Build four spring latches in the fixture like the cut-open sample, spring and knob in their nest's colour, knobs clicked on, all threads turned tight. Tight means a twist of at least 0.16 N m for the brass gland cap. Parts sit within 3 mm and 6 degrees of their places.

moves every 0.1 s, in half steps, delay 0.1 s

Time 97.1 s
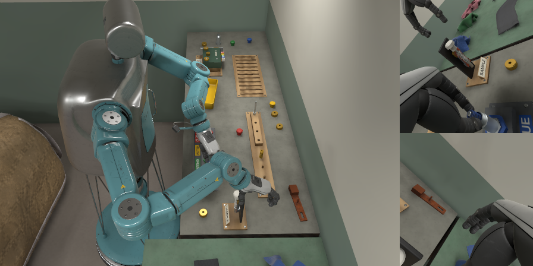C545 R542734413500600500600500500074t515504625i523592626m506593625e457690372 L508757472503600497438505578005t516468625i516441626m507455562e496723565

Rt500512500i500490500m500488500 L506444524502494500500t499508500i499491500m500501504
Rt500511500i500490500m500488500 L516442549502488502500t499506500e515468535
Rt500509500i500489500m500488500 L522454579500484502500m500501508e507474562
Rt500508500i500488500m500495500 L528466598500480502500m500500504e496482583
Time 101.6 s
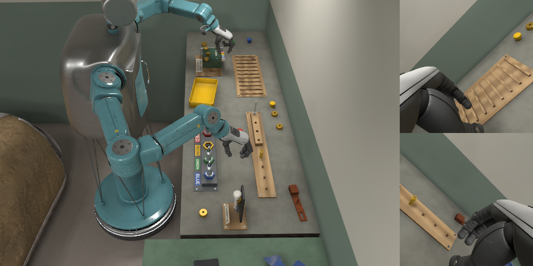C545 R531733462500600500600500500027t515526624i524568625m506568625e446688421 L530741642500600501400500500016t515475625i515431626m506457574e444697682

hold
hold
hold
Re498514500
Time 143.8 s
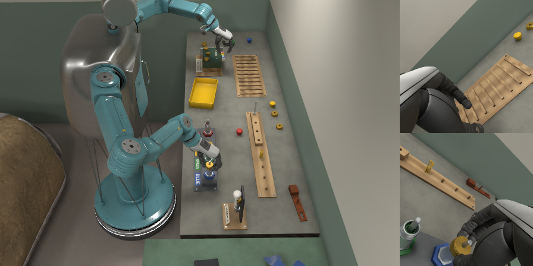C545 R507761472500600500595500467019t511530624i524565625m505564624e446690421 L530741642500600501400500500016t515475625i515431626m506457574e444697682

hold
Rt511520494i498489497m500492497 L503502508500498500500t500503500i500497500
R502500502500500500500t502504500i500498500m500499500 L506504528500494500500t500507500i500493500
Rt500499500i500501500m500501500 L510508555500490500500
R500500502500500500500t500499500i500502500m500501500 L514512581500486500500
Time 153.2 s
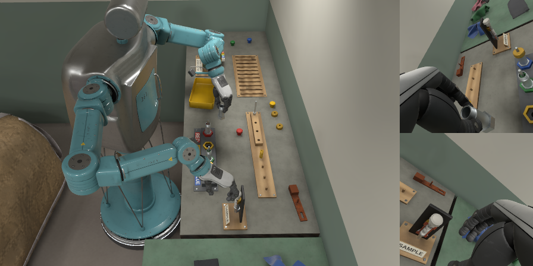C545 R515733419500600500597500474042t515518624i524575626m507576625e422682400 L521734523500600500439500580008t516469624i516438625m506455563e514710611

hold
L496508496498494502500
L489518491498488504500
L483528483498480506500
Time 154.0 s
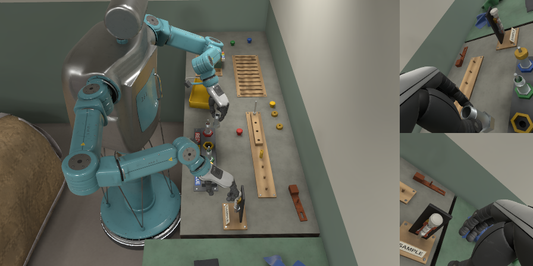C545 R515733419500600500597500474042t515518624i524575626m507576625e422682400 L516743518494600497424498565008t516469624i516438625m506455563e512716605

L474550476497468510500
L474550478499470510500
L478548480499474508500
L483542485500480506500
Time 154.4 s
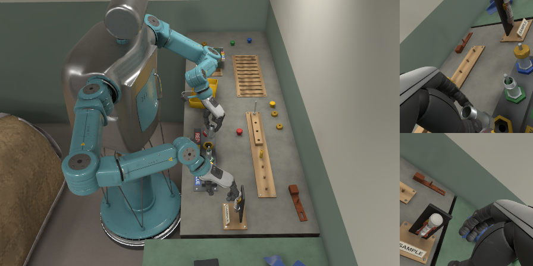C545 R515733419500600500597500474042t515518624i524575626m507576625e422682400 L511753513488599493412493547008t516469624i516438625m506455563e509725598

L489532491500486504500
L494518494
L498508498
hold
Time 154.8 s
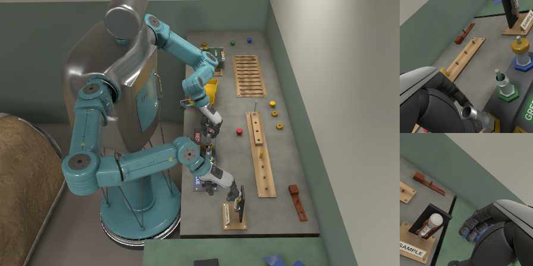C545 R515733419500600500597500474042t515518624i524575626m507576625e422682400 L508759511486599492409491540008t516469624i516438625m506455563e506729594

hold
hold
L500504502498492500500
L500510506498486500500
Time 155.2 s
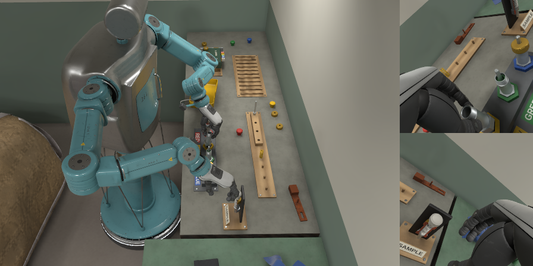C545 R515733419500600500597500474042t515518624i524575626m507576625e422682400 L509759511487599492409491539008t516469624i516438625m506455563e506729594

L500512506498490500500
L504510504e501498508
L506508504
L504508504
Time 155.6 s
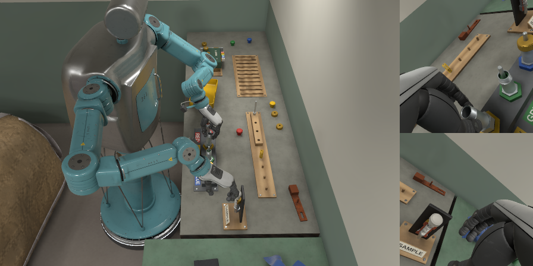C545 R515733419500600500597500474042t515518624i524575626m507576625e422682400 L509762512487599490406491534008t516469624i516438625m506455563e504731595

L498508500504500496500
L494508496507500489500
L491512493511500485500
L490514495511500485500
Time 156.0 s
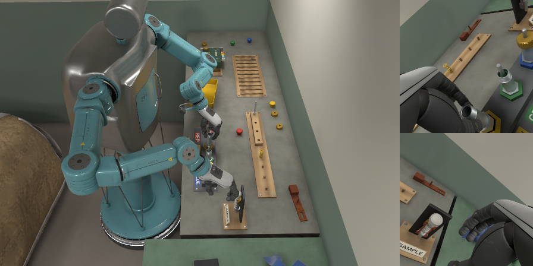C545 R515733419500600500597500474042t515518624i524575626m507576625e422682400 L509762512492599493406495534008t516470624i516438625m506455563e505731594

L492514497509500487500
L496512498505500492500
hold
L498510500
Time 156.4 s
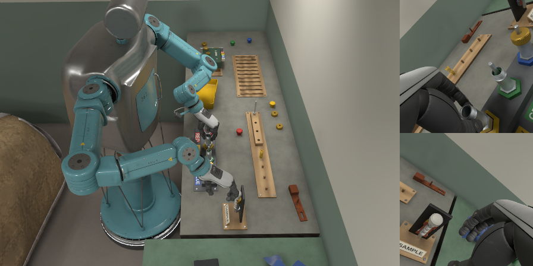C545 R515733419500600500597500474042t515518624i524575626m507576625e422682400 L508763511500600497406501534008t516470624i516439625m506455563e504731590

L498510502502500500500
hold
hold
hold
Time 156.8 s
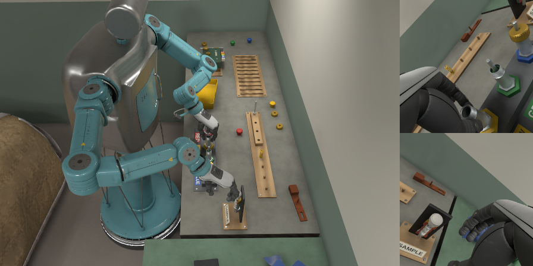C545 R515733419500600500597500474042t515518624i524575626m507576625e422682400 L508765511500600498406501534008t516470624i516439625m506455563e504731590

hold
hold
hold
L498500500500498500500t501492498i501508498
L498500500500496500500t499500500i500501500
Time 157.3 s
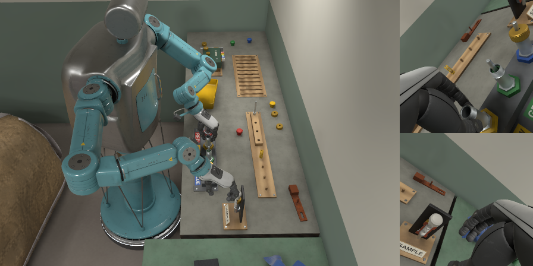C545 R515733419500600500597500474042t515518624i524575626m507576625e422682400 L508765511500600498406501534008t517470624i516439625m506455563e504731590

Lt500501500i500499500
L500494500t500502500i500499500
L500476500t500502500i500498500
L502452500t500502500i500498500
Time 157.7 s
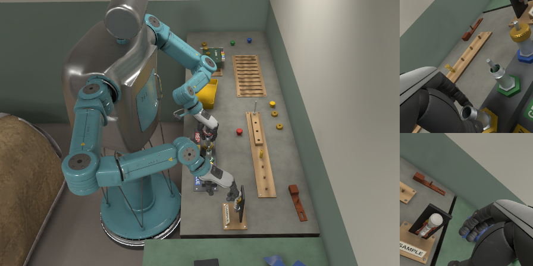C545 R515733419500600500597500474042t515518624i524575626m507576625e422682400 L507764511500600498405501532011t516472624i516436626m506455563e504732589

L506424506
L517408515i500498500m500501502e529460490
L535412533500498498500m500501506e539442517
L556430552t499500500i499499500e546422553
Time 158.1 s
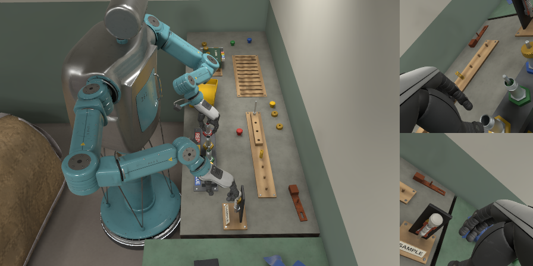C545 R515733419500600500597500474042t515518624i524575626m507576625e422682400 L509750513500600498405501532014t516474624i516434626m506456563e508727587

L571454567500496496500m500500506e537426585
L580478576m500500502e514450599
L583496580500496496500m500500502e494474603
L584508580m500500502e482484600
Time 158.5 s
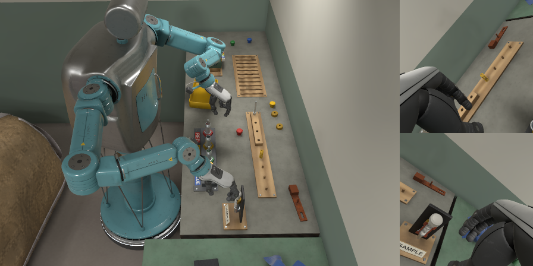C545 R515733419500600500597500474042t515518624i524575626m507576625e422682400 L523740525503600498405503530014t515474624i515433626m506457570e514713602

L584514580500496496500e475486592
L584514578500496496500m500500502e470492583
L584516578500496496500m500500502e468496573
L584518578500498496500m500500502e467492565
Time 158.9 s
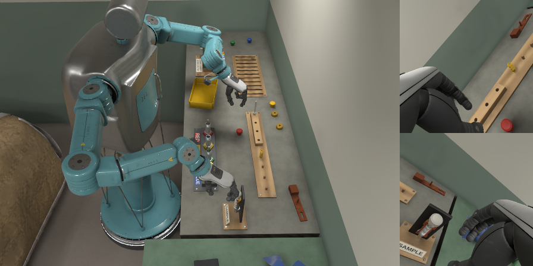C545 R515733419500600500597500474042t515518624i524575626m507576625e422682400 L540742542505600497404506528014t515474624i515433626m507457572e510710622

L580520576500498494500e470488556
L574522570
L556526554500498496500
L537526535
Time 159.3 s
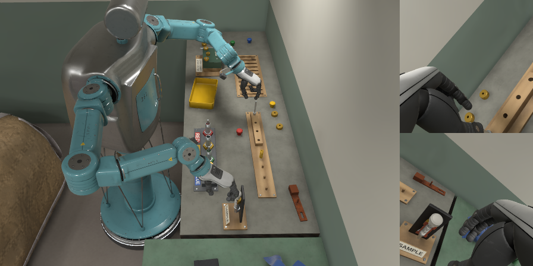C545 R515733419500600500597500474042t515518624i524575626m507576625e422682400 L557746557508600497404508526014t515474624i515433626m507457574e504708634

L517516517500498498500
hold
hold
hold
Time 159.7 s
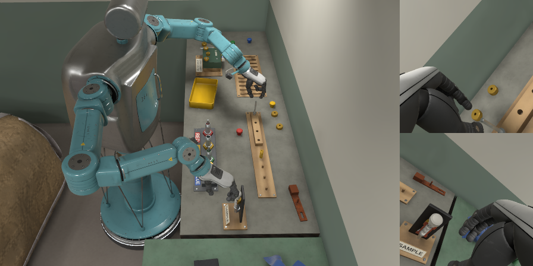C545 R515733419500600500597500474042t515518624i524575626m507576625e422682400 L562749562509600497404510525014t515474624i515433626m507457574e502709636

L500518498t500495500i500506500
L500534498
L500542498t500495500i501507500
L500538498t500495500i501507500
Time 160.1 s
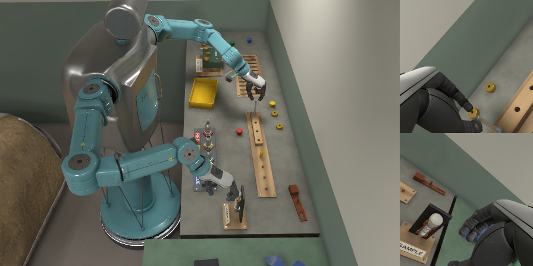C545 R515733419500600500597500474042t515518624i524575626m507576625e422682400 L562754562509600497404509525008t515470624i515438626m507457574e502710635

L500524500t500496500i501507500
Lt500495500i501507500
Lt500495500i501507499
Lt500495500
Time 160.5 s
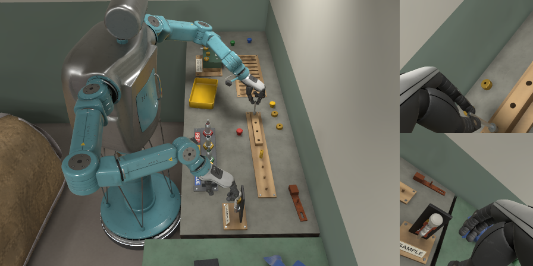C545 R515733419500600500597500474042t515518624i524575626m507576625e422682400 L562758562509600497404510525000t515465625i516445626m507457574e501712635

Lt500497499i501505498
Lt500493497i501509497m500500498
Lm500500497
Lt501491497i501509497m500500497
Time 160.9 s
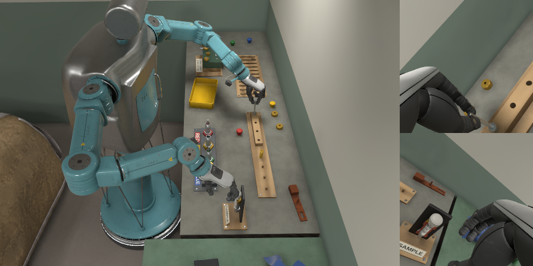C545 R515733419500600500597500474042t515518624i524575626m507576625e422682400 L562758562509600497404510525000t515465624i517447626m507457573e501712635

Lm500500497
Lt501492498m500500497
hold
Lm500500497
hold
L500494500m500500497
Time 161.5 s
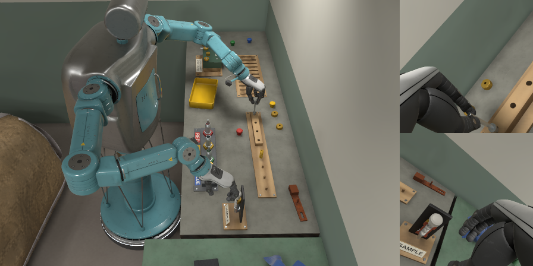C545 R515733419500600500597500474042t515518624i524575626m507576625e422682400 L562758562509600497404510525000t515465624i516448626m507457567e501712635

L500484500
L498462498
L496438494500502500500m500499498
L487420487500504500500
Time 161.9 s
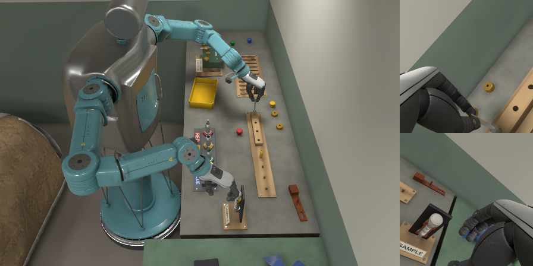C545 R515733419500600500597500474042t515518624i524575626m507576625e422682400 L562753561509600497404510525000t515465624i516448626m507457565e501711635

L474414476502508502500e520464494
L457418459502512502500
L441434442500516502500
L428454431500520502500
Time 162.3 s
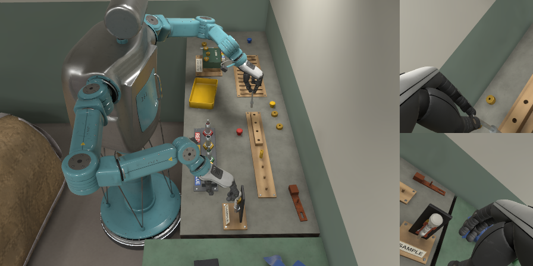C545 R515733419500600500597500474042t515518624i524575626m507576625e422682400 L555736555509600497406509532000t515465624i516448626m507456563e505705634

L422470426502522502500
L418486422502522502500
L417494420500524502500
L416500420500524504500e525506438
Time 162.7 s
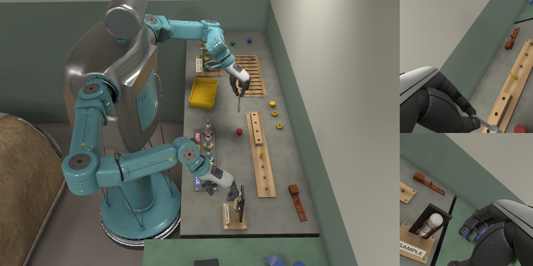C545 R515733419500600500597500474042t515518624i524575626m507576625e422682400 L539731540507600497412508546000t515465624i516448626m507456563e510705625

L416502420500524504500
L418502422500524502500
L420506422500524502500t502491498i501507498
L426510430500520502500
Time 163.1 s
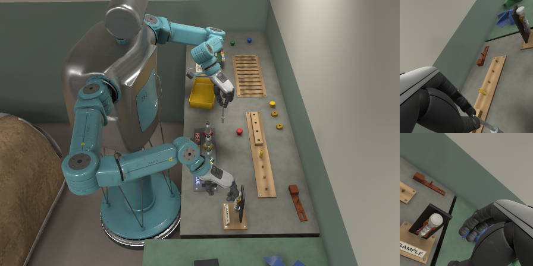C545 R515733419500600500597500474042t515518624i524575626m507576625e422682400 L519731521505600496422506562000t515465625i516447626m507456563e516708606

L435514439500518502500
L450514456498514502500
L470512472498508502500
L487510487500504500500
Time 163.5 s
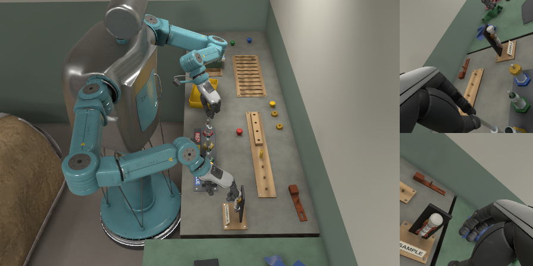C545 R515733419500600500597500474042t515518624i524575626m507576625e422682400 L509734512504600496428506569000t515464625i516447626m507456563e516710596

L496504494500502500500
hold
hold
hold
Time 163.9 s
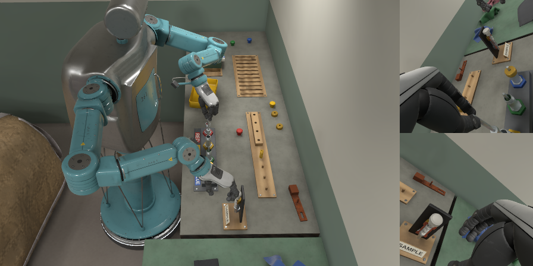C545 R515733419500600500597500474042t515518624i524575626m507576625e422682400 L508734511503600496429506570000t515464625i516447626m507456563e516711595

hold
hold
L502502500
hold
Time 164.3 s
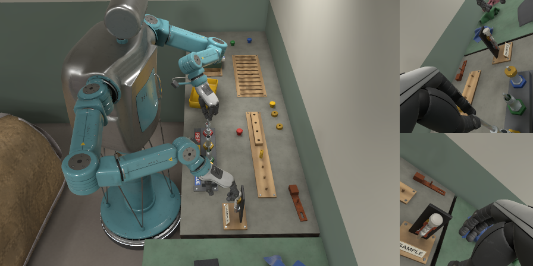C545 R515733419500600500597500474042t515518624i524575626m507576625e422682400 L508734511503600495429506570000t515464625i516447626m507456563e516711595

hold
hold
L500502500
L500508500500500502500
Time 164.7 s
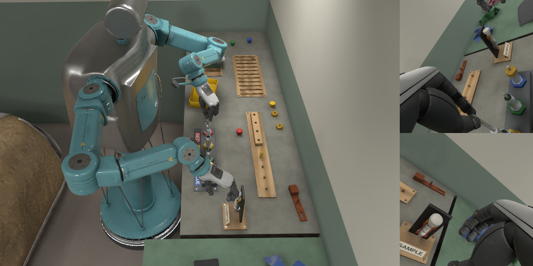C545 R515733419500600500597500474042t515518624i524575626m507576625e422682400 L508735511503600495429506570000t515464625i516447626m507456563e516711595

L500518500500500504500
L500526500498500504500e497508510
L500526500
L500520500500500502500
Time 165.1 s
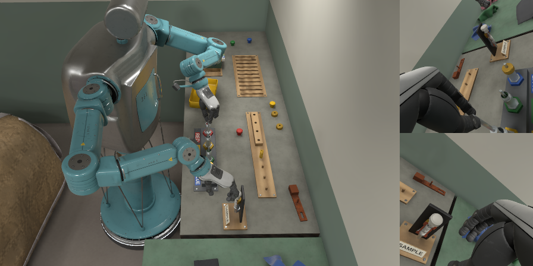C545 R515733419500600500597500474042t515518624i524575626m507576625e422682400 L508739511501600495429504570000t515464625i516447626m507456563e515712596

L500512500
L500504500
hold
hold
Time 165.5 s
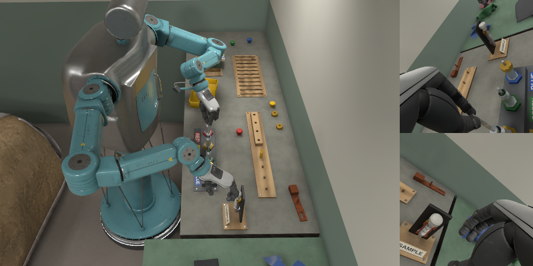C545 R515733419500600500597500474042t515518624i524575626m507576625e422682400 L508741511500600495429504570000t515464625i516447626m507456563e515714597

hold
L498500500
L498502498
L498504498
L500506498
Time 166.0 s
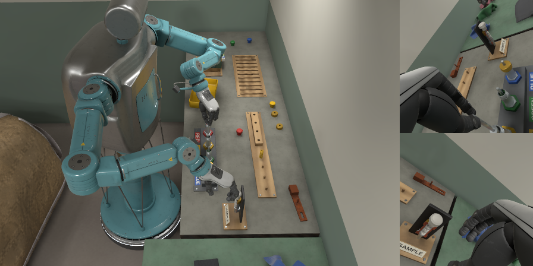C545 R515733419500600500597500474042t515518624i524575626m507576625e422682400 L508741511500600495429504570000t515464625i516447626m507456563e515714597

L500508500
hold
hold
L500500500
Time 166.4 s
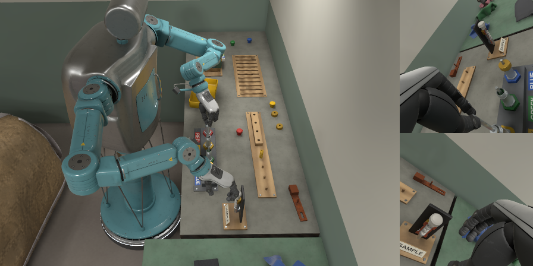C545 R515733419500600500597500474042t515518624i524575626m507576625e422682400 L508742511500600495429504570000t515464625i516447626m507456563e515714597

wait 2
L500514502496500500500
L500528504494500500500
L500542504
L498548502
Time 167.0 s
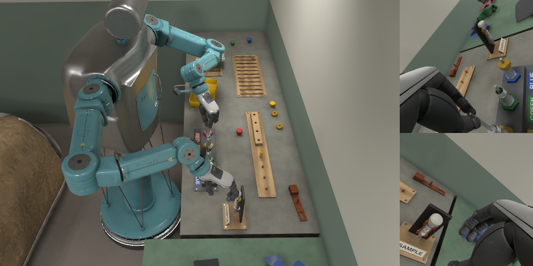C545 R515733419500600500597500474042t515518624i524575626m507576625e422682400 L508745511500600493429505570000t516464625i516447626m507456563e513716599

L500550502t501490497i501508498
L500540500t500494498i501506498
L500524500t500496499i501504499m500500501
Lt499498499i500503499m500500502
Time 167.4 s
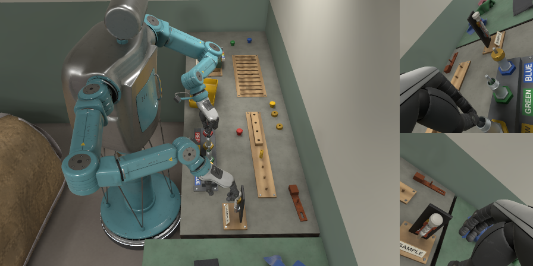C545 R515733419500600500597500474042t515518624i524575626m507576625e422682400 L508755511500600493429505570000t516460624i517450625m507456563e511721601

Lm500500503
Lt500496499m500500503
hold
Lt500498500i500501500m500500502
Lt500503500i499494501m500501504
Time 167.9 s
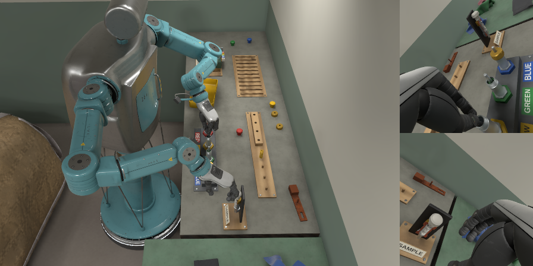C545 R515733419500600500597500474042t515518624i524575626m507576625e422682400 L508755511500600493429505570000t515462624i517451625m507456567e510722601

Lt500510500i498483502m500500506
Lt500512500i498480501m500500506
Li499488499
hold
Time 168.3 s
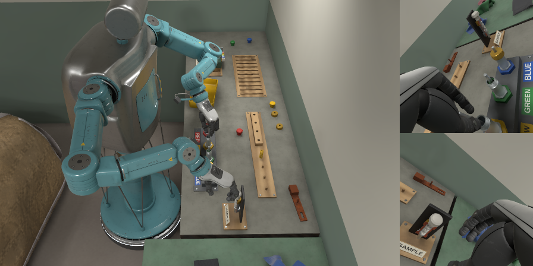C545 R515733419500600500597500474042t515518624i524575626m507576625e422682400 L508755511500600493429505570007t515469624i515437627m507456573e510722601

hold
hold
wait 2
L500494500
L500480500
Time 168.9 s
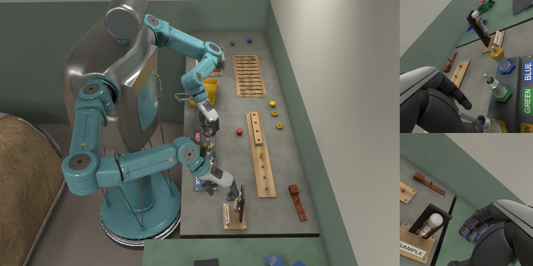C545 R515733419500600500597500474042t515518624i524575626m507576625e422682400 L508755511500600493429505570014t515473624i515433625m507456574e510721601

L500468500
L500464500
L500466500
L500466500e512478495
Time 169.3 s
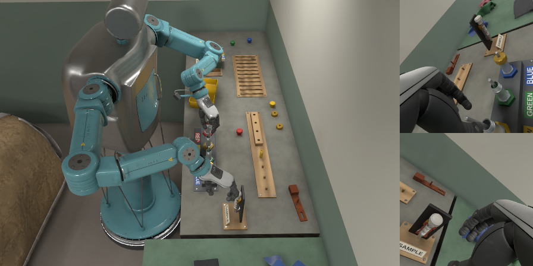C545 R515733419500600500597500474042t515518624i524575626m507576625e422682400 L508749511500600493429505570014t515473624i515433625m507456574e512719600

L502464500e512476495
L500464500e511480493
L498468500500500498500e509484493
L498470500
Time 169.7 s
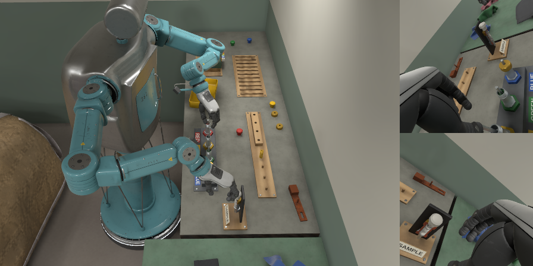C545 R515733419500600500597500474042t515518624i524575626m507576625e422682400 L508742511500600493429505570014t515473624i515433625m507456574e514715599

L498478502500500494500
L496488502501500490500
L496496502501500490500
hold
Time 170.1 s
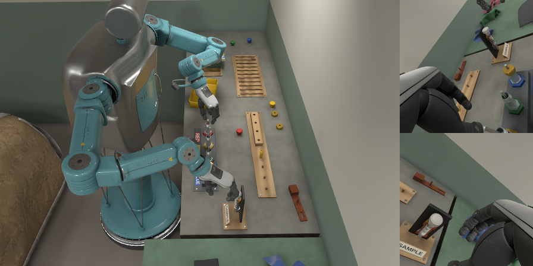C545 R515733419500600500597500474042t515518624i524575626m507576625e422682400 L507738511506600493429509570014t515473624i515433625m507456574e515713597

L500500500
hold
hold
L504514502
L506530506
